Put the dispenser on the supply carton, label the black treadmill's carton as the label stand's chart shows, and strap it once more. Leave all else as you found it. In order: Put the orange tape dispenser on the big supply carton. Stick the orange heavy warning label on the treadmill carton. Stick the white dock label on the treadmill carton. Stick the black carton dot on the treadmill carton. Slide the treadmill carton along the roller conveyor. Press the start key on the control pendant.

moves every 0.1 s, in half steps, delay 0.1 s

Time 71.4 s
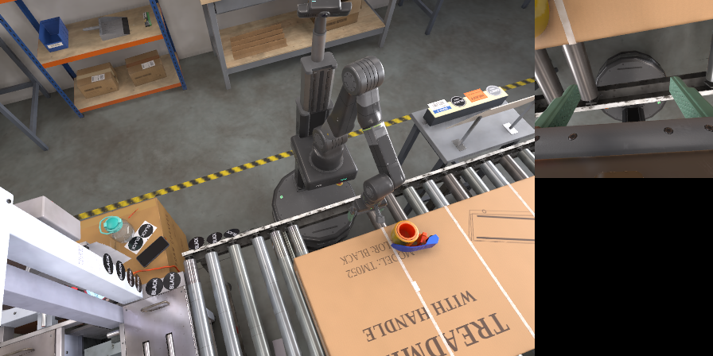C559 R580806387500600500403500476110e565683452

hold
E508499
E529495
E559491
E591485
E619481
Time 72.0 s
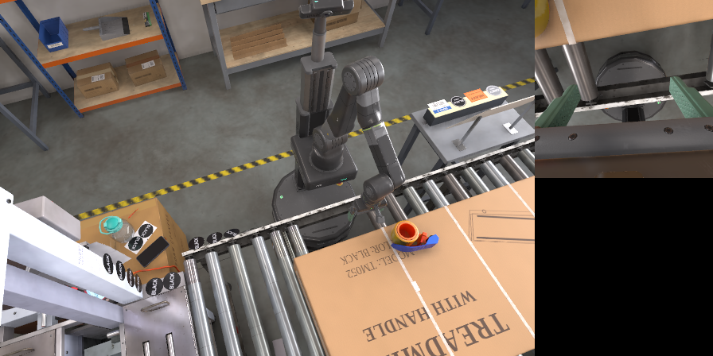C559 R580806387500600500403500476110e565683452

E639478
E649476
E649476
E639478
E619481
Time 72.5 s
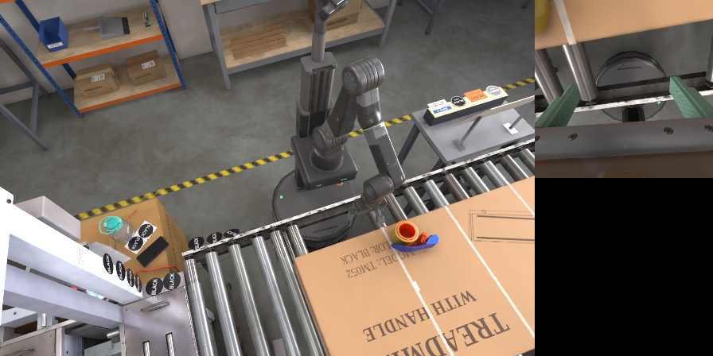C559 R580806387500600500403500476110e565683452

E591486
E556491
hold
hold
hold
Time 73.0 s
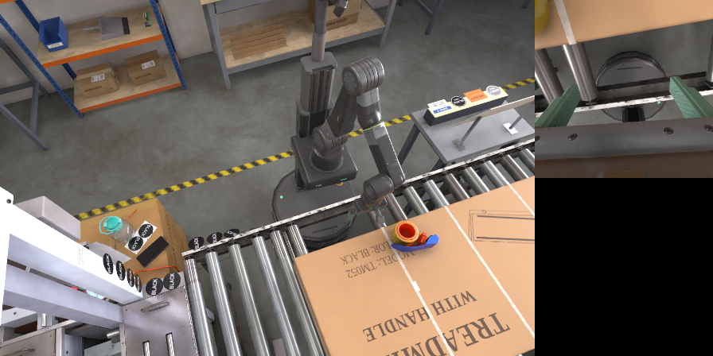C559 R580806387500600500403500476110e565683452

hold
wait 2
R508488493500492500460
R520474484500482500460
R534458473500474500460
R542448465500468500460
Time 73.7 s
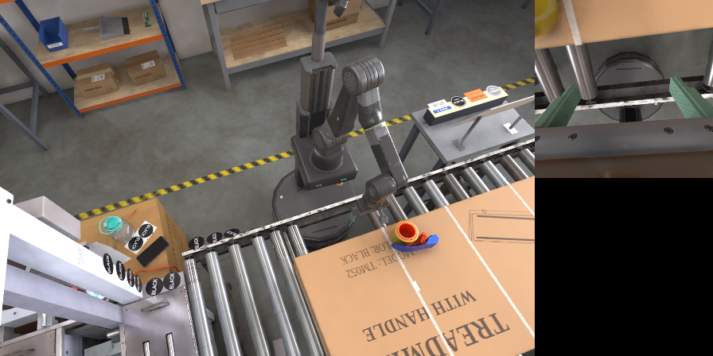C559 R583802384500600500406500467093e565683453

R545448462500464500477
R545452462500462500500
R546458464500462500500
R546464464500464500500
R545474462500464500500
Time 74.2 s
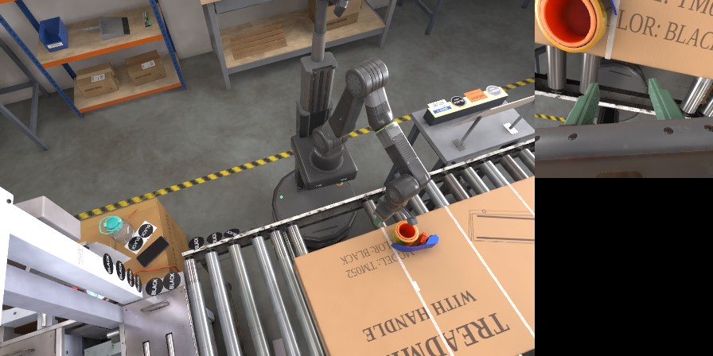C559 R596789374500600500423500437059e569684449

R543482462499464498500
R543492462499464498500
R545496462500464500500
R546498464500464500500
R542498467499466498500
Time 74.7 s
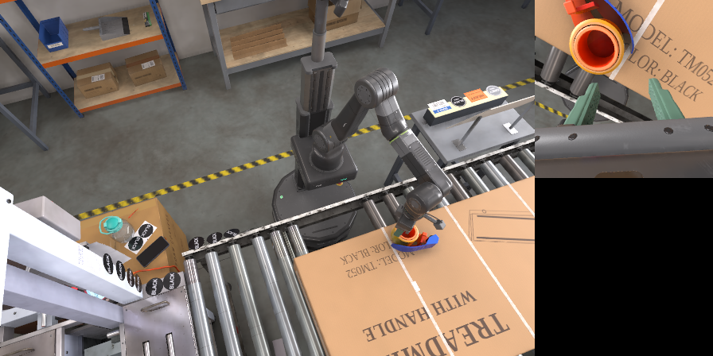C559 R609785363500600500449500414059e577689440

R524500481499478498500
R507500494
hold
hold
hold
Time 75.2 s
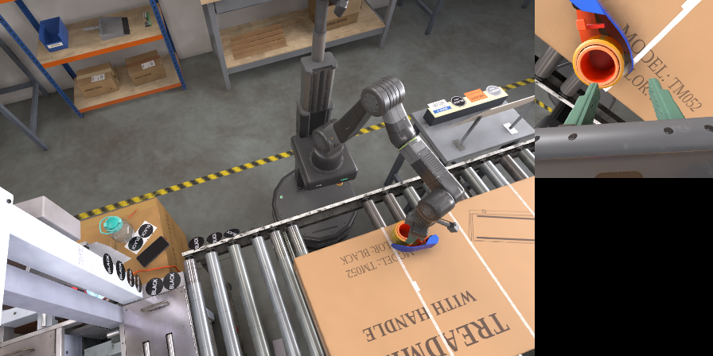C559 R613786359500600500461500408059e579690437

hold
R497498503
R497496503
hold
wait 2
R501520502
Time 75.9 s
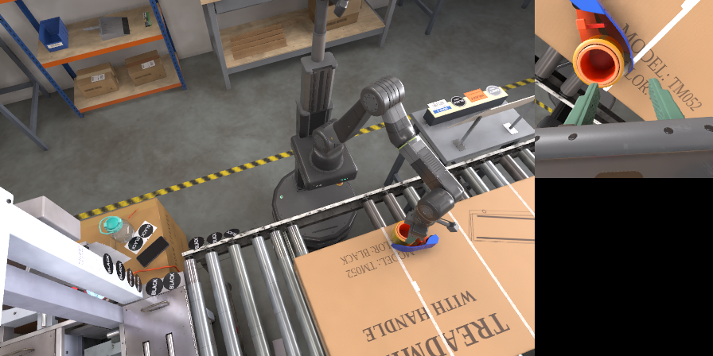C559 R613785359500600500461500408059e579690438

R504544501
R506568500
R508582500
R507584502
R502574501498498501500
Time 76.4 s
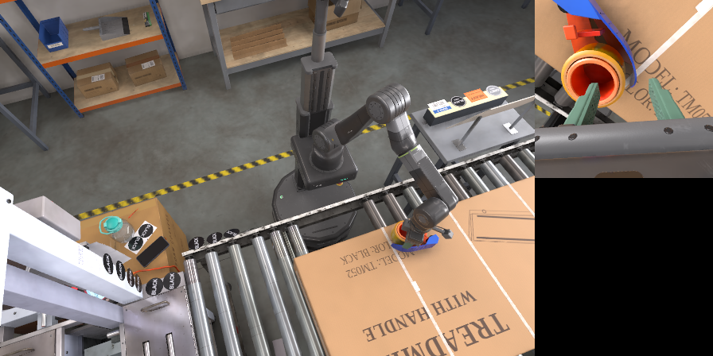C559 R615804359500600500461500408059e585695431

R499558502
R497542503500500500500
R497524503
hold
hold
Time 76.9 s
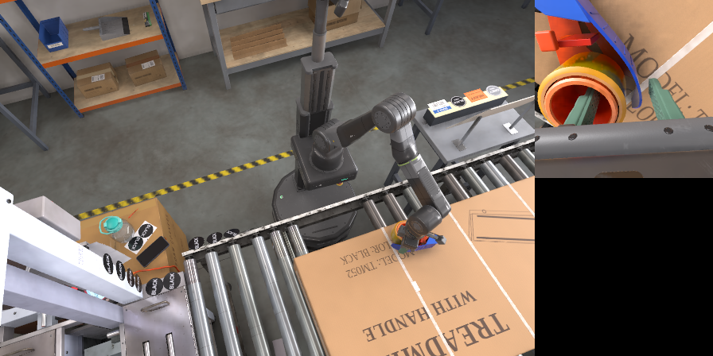C559 R615814359500600500461500408059e588698427

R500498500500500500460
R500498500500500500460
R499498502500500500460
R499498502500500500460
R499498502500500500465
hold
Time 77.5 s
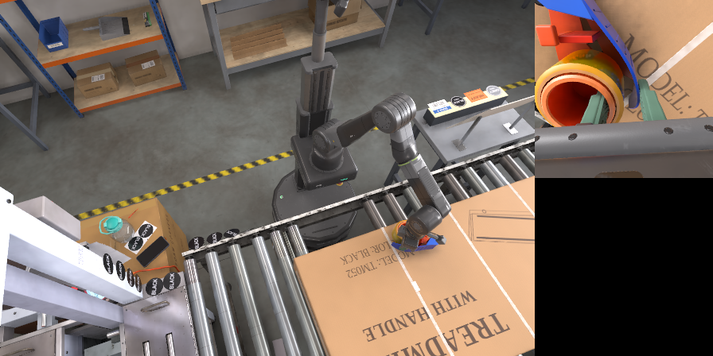C559 R615814359500600500461500408034e588698427

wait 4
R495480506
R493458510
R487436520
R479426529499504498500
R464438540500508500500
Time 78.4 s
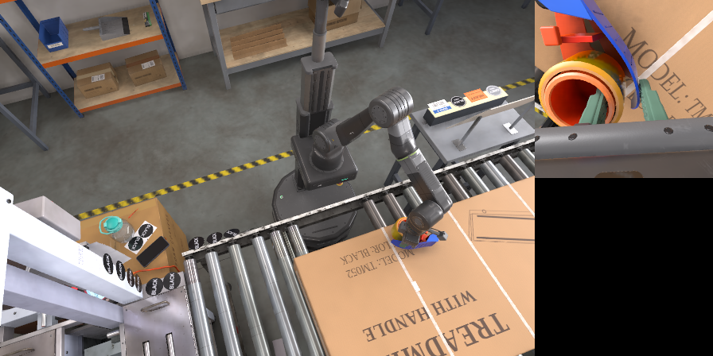C559 R613804362500600500461500408039e582692435

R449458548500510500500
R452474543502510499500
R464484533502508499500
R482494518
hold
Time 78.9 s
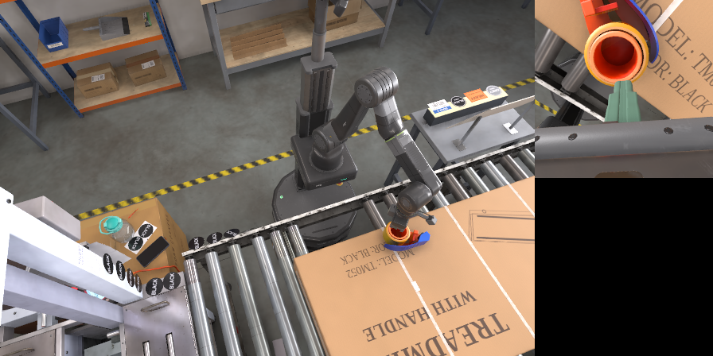C559 R603795372500600500453500412000e574686445

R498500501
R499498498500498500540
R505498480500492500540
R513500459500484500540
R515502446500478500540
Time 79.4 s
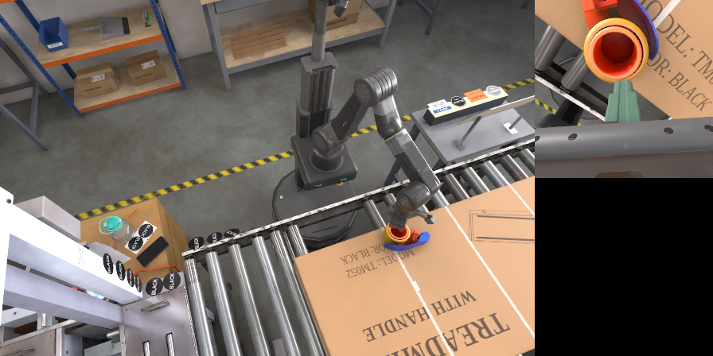C559 R603795369500600500457500410014e576688441

R516500447500478500535
R509498468500486500500
R501498489
hold
hold
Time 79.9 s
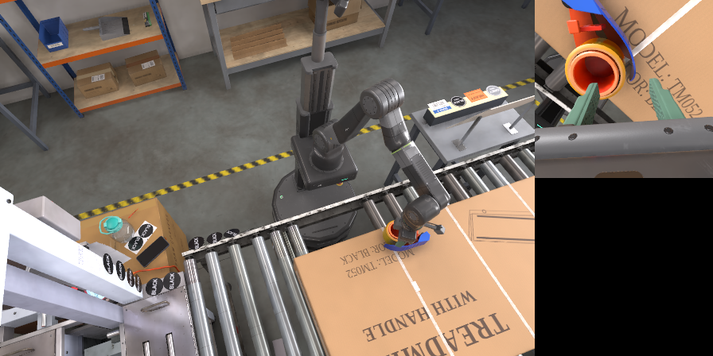C559 R606795360500600501469500405060e578691435

R506520500
R512540499
R510560499
R502568501
R499562502
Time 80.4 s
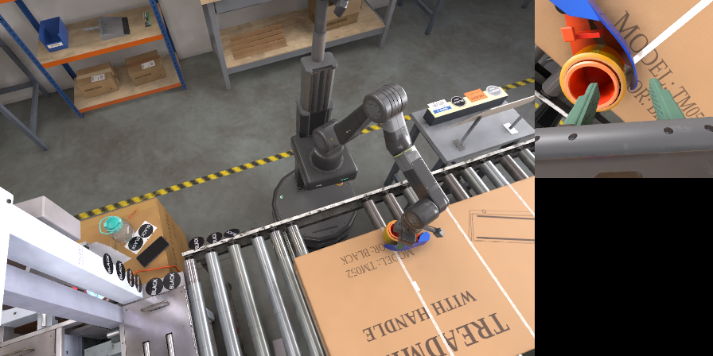C559 R608806360500600501469500405060e582695430

R499546502
R498522501498500499500
R499506502
hold
R499498502500500500460
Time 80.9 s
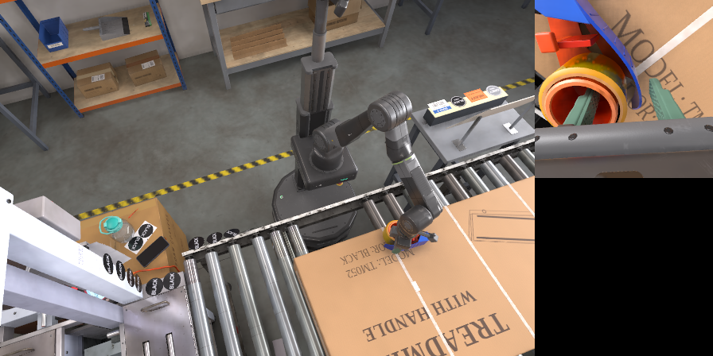C559 R608814360500600500469500405060e584696427

R498498501500500500460
R498498501500500500460
hold
R499500502500500500460
R499500502500500500465
hold
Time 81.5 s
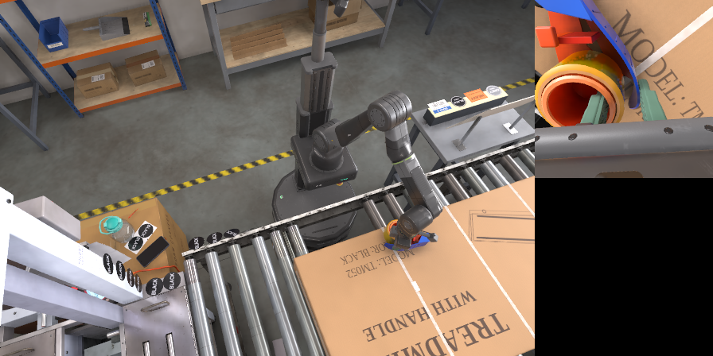C559 R608814360500600500469500405034e584696427

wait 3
R497480505
R495460510
R491438519500502500500
R487426529500506500500
R484436538500514500500
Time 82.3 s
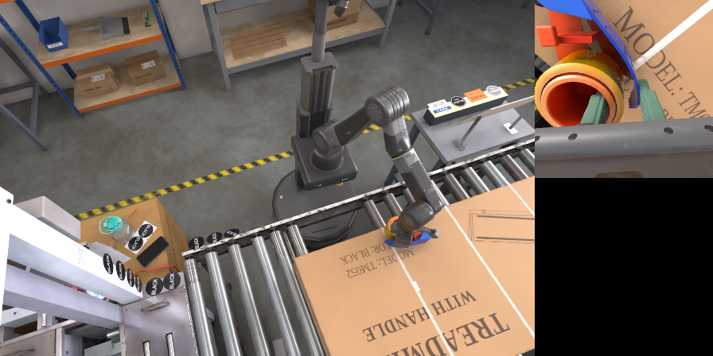C559 R607805362500600500468499405034e579691435

R480454545500520500500
R481472543502520499500
R485482534501516498500
R490492517500510500500
R496496507500504500500
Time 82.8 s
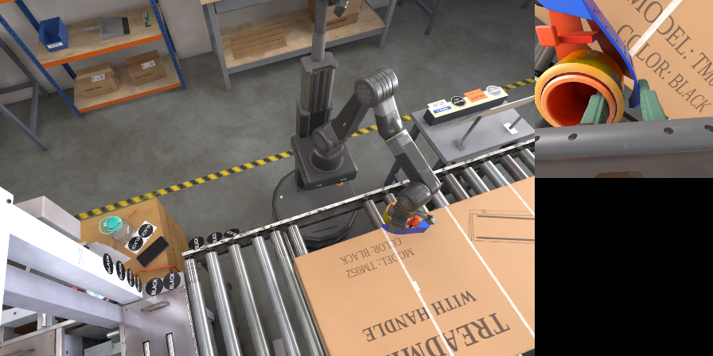C559 R602796372500600499453500412034e574686445

hold
hold
E499500
E486503
E463507
E432513
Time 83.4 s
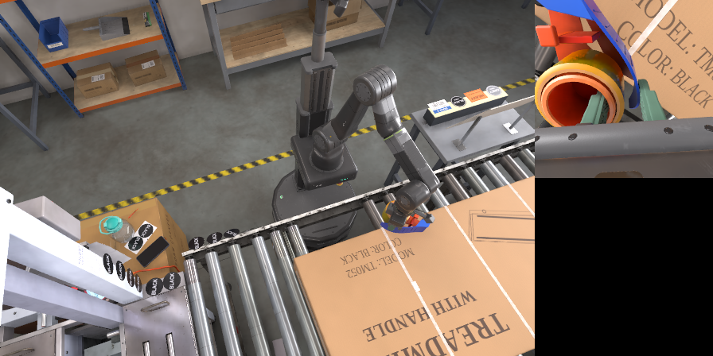C559 R602796373500600499453499412034e574686445

E402519
E376524
E356528
E344530
R499498501501500499500 E341531
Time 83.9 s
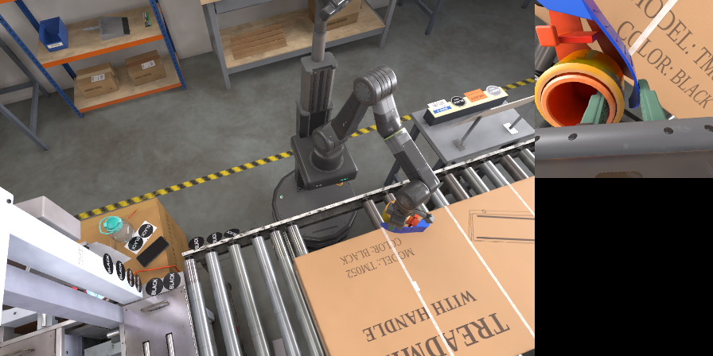C559 R602796373500600499453499412034e574686445

E347530
E361527
R500496502 E382523
E411517
E444511
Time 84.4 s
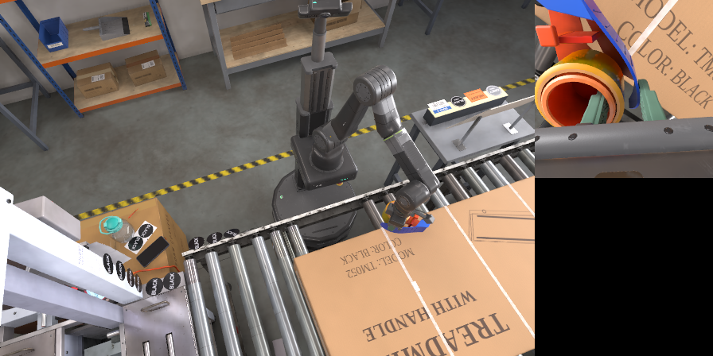C559 R602796372500600500453500412034e574686445

hold
hold
hold
hold
hold
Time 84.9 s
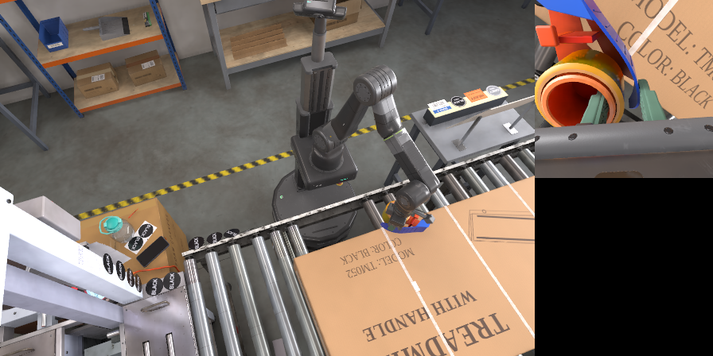C559 R602796372500600500453500412034e574686445

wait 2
B499497497
B498489489
B495479479
B493469470
B491461461
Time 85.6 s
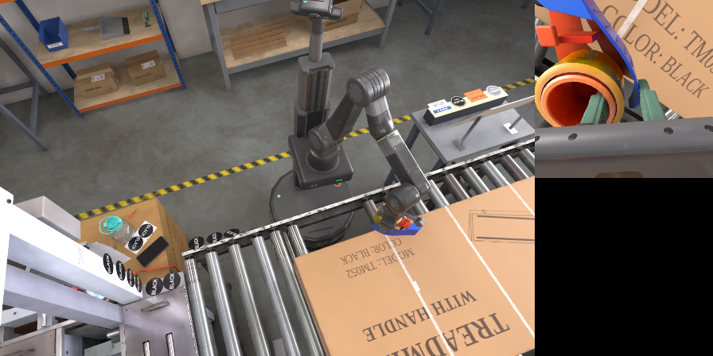C559 R587796370500600500448500415034e562686443

B488454453
B486447447
B485442442
B484438438
B482436435
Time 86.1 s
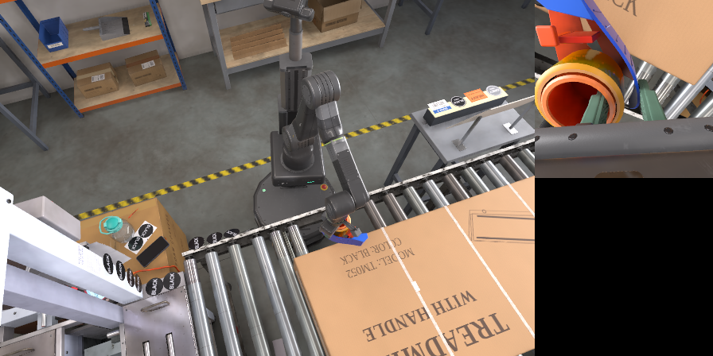C559 R530796366500600500431500427034e522686444

B482435434
B482436435
B483439437
B485442441
B487447446
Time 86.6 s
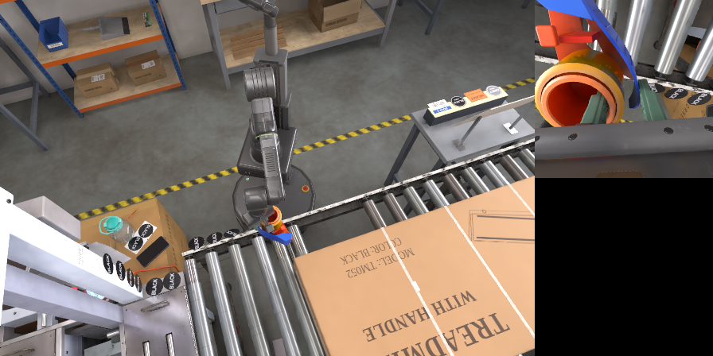C559 R465795378500600500416500446034e476686455

B488453453
B490461460
B492469469
B495479478
B498488488
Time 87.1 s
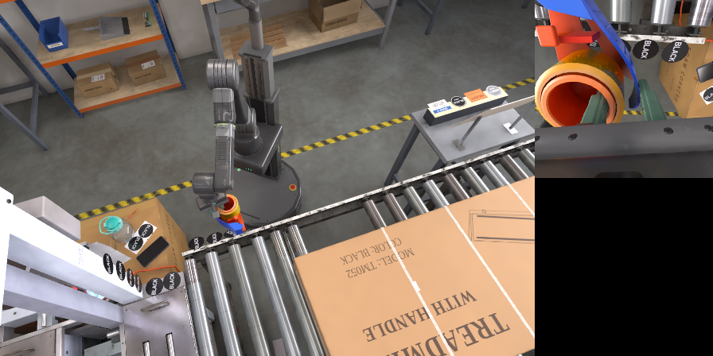C559 R430795392500600500409500459034e451686466

B500495495
B502492497
B505483493
B508473487
B510464482
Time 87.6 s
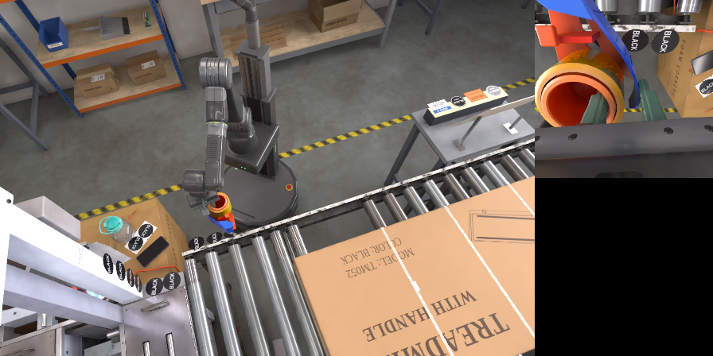C559 R419796394500600500408500461034e442686468

B511456479
B513449476
B515443473
B516439471
B516436469
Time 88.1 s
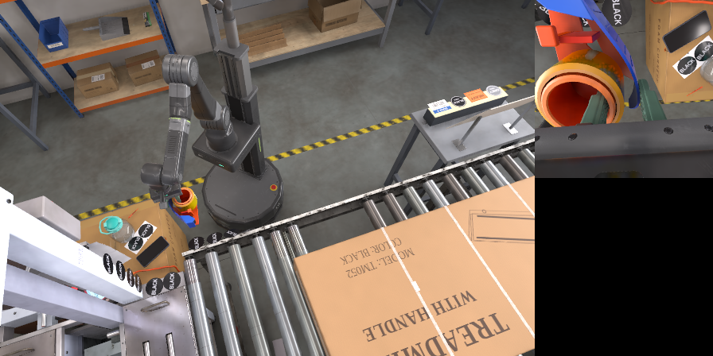C559 R377796403500600500404500470034e408686475

B516435468
B516436469
B516437470
B515440471
B514445473
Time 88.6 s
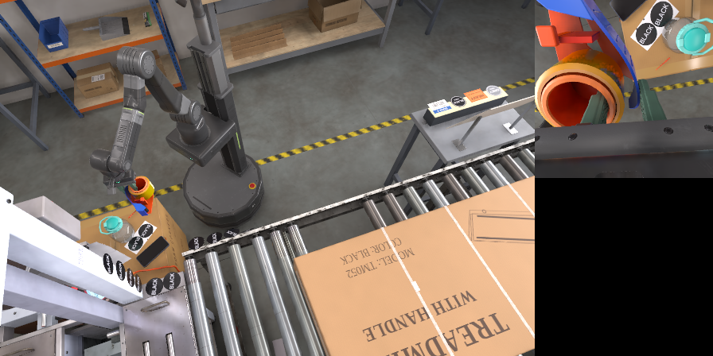C559 R329796421500600500402500482034e368686489

B512452477
B511459480
B509467484
B507476488
B504485493
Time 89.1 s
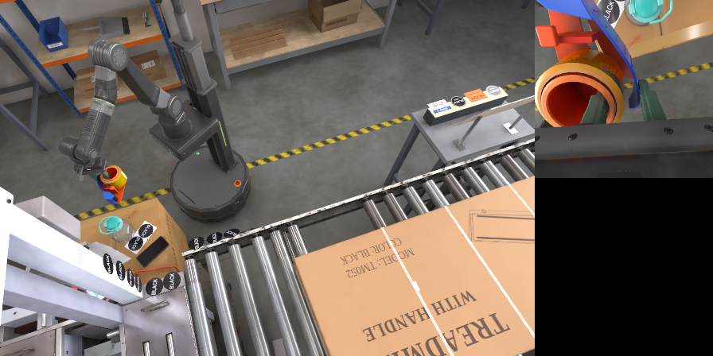C559 R301796435500600500401500489034e345686499

hold
hold
hold
hold
hold
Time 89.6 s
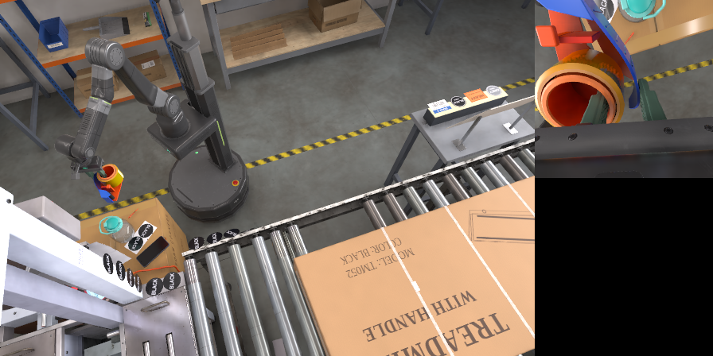C559 R300796435500600500401500489034e343686500

hold
hold
E510501
E535503
E569505
E598507
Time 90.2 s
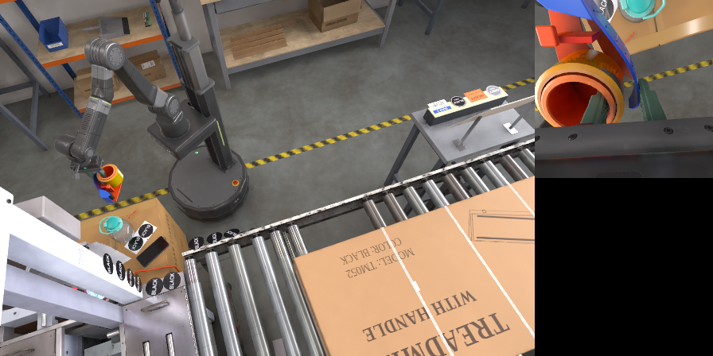C559 R300796435500600500401500489034e343686500

E611508
E605508
E581507
hold
hold
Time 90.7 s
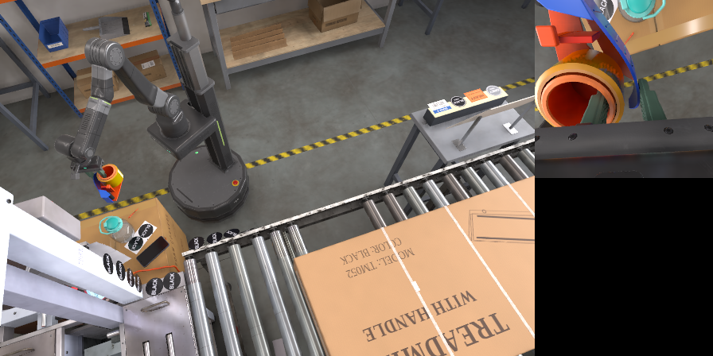C559 R300796435500600500401500489034e343686500

hold
hold
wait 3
R501500502
R501508502e500510500
R501520502e501524502
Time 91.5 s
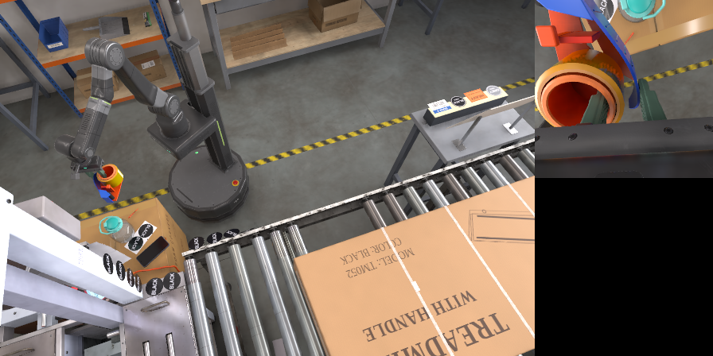C559 R300796435500600500401500489034e343687500

R501532502e501536502
R501542502e499542498
R501548502e498544497
R499546503e499542498
R499540503e500540500
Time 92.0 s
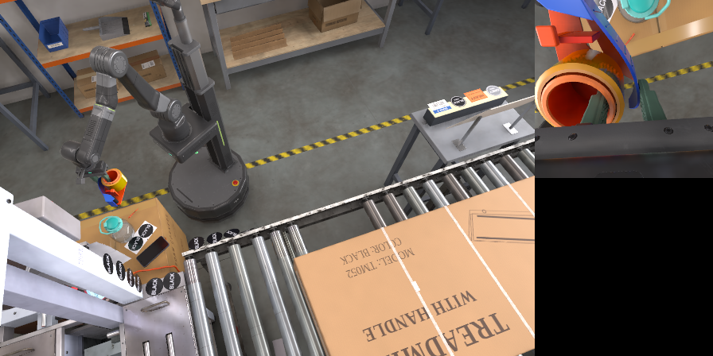C559 R300808435500600500401500489034e343698499

R501538502e500540500
R501536502e500540500
R501536502e501540502
R501536502e501540502
R501538502e501540502
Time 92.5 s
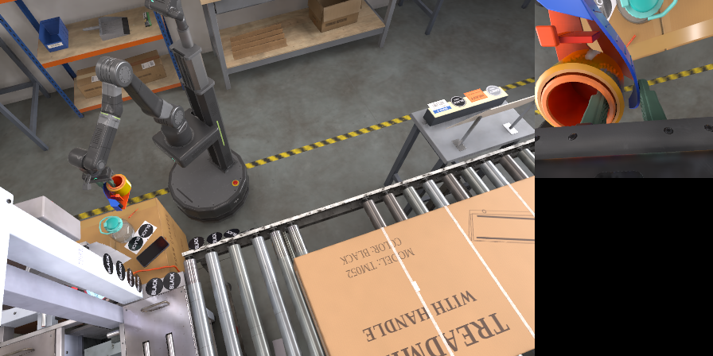C559 R300819435500600500401500489034e343710499

R501538502e500540500
R501538502e500540500
R501536502e501540502
R501528502e502538506
R501516502e503530508
